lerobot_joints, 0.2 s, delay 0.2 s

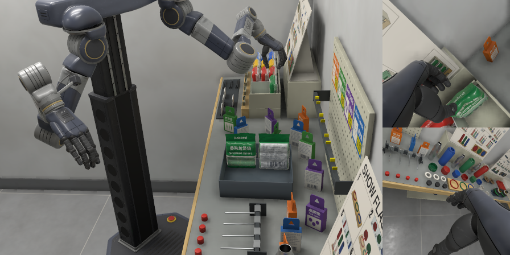R joints 104 37 -41 120 62 -109 -22, 291 -445 1108, 0 -1 -100, 100 0 0, 96, tips 15 -12 123, 21 106 124, 4 106 125, -13 107 122, -28 104 102. L joints 18 59 84 104 -22 -103 -87, 296 552 1024, 0 0 -100, -93 -37 0, 33, tips 15 -23 124, 21 -71 125, 4 -71 125, -12 -71 122, -28 -73 110. Torso joints 696. Base. Camera 1200 -979 1708, -60 64 -48, 76 64 -9
{"right_j1.pos": 103.6, "right_j2.pos": 37.4, "right_j3.pos": -41.0, "right_j4.pos": 119.8, "right_j5.pos": 61.8, "right_j6.pos": -109.1, "right_j7.pos": -21.9, "right_grip.pos": 100, "right_thumb_x.pos": 15.0, "right_thumb_y.pos": -12.1, "right_thumb_z.pos": 123.1, "right_index_x.pos": 21.1, "right_index_y.pos": 105.7, "right_index_z.pos": 124.2, "right_middle_x.pos": 4.0, "right_middle_y.pos": 106.3, "right_middle_z.pos": 125.3, "right_ring_x.pos": -12.5, "right_ring_y.pos": 106.7, "right_ring_z.pos": 121.6, "right_little_x.pos": -28.1, "right_little_y.pos": 104.4, "right_little_z.pos": 102.2, "left_j1.pos": 18.1, "left_j2.pos": 58.5, "left_j3.pos": 83.7, "left_j4.pos": 103.5, "left_j5.pos": -22.1, "left_j6.pos": -102.6, "left_j7.pos": -86.5, "left_grip.pos": 35, "left_thumb_x.pos": 15.0, "left_thumb_y.pos": -22.8, "left_thumb_z.pos": 124.4, "left_index_x.pos": 20.8, "left_index_y.pos": -71.1, "left_index_z.pos": 125.4, "left_middle_x.pos": 3.9, "left_middle_y.pos": -71.0, "left_middle_z.pos": 125.0, "left_ring_x.pos": -12.2, "left_ring_y.pos": -70.9, "left_ring_z.pos": 121.7, "left_little_x.pos": -27.8, "left_little_y.pos": -73.4, "left_little_z.pos": 109.6, "t1.pos": 696.0, "forward.pos": 0.0, "left.pos": 0.0, "turn_left.pos": 0.0}

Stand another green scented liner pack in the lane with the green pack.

{"right_j1.pos": 103.7, "right_j2.pos": 37.3, "right_j3.pos": -41.1, "right_j4.pos": 119.7, "right_j5.pos": 61.6, "right_j6.pos": -109.0, "right_j7.pos": -22.1, "right_grip.pos": 100, "right_thumb_x.pos": 14.9, "right_thumb_y.pos": -12.0, "right_thumb_z.pos": 123.1, "right_index_x.pos": 21.1, "right_index_y.pos": 105.6, "right_index_z.pos": 124.3, "right_middle_x.pos": 3.9, "right_middle_y.pos": 106.3, "right_middle_z.pos": 125.3, "right_ring_x.pos": -12.6, "right_ring_y.pos": 106.7, "right_ring_z.pos": 121.6, "right_little_x.pos": -28.2, "right_little_y.pos": 104.3, "right_little_z.pos": 102.2, "left_j1.pos": 7.0, "left_j2.pos": 58.0, "left_j3.pos": 88.1, "left_j4.pos": 110.2, "left_j5.pos": -22.8, "left_j6.pos": -96.6, "left_j7.pos": -78.9, "left_grip.pos": 33, "left_thumb_x.pos": 15.0, "left_thumb_y.pos": -26.3, "left_thumb_z.pos": 123.9, "left_index_x.pos": 20.7, "left_index_y.pos": -70.6, "left_index_z.pos": 125.3, "left_middle_x.pos": 3.9, "left_middle_y.pos": -70.5, "left_middle_z.pos": 125.1, "left_ring_x.pos": -12.2, "left_ring_y.pos": -69.9, "left_ring_z.pos": 121.7, "left_little_x.pos": -27.8, "left_little_y.pos": -71.9, "left_little_z.pos": 109.6, "t1.pos": 696.6, "forward.pos": 0.1, "left.pos": -0.1, "turn_left.pos": 0.0}
